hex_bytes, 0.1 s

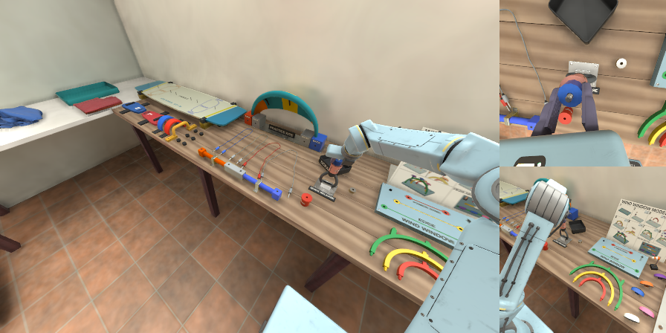R 385 467 514, 14 91 39, 94 0 -34, 30. Base. Camera 1459, 0 69 72, 100 0 0

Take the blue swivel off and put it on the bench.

81A7F97B9800800800A4A800800800
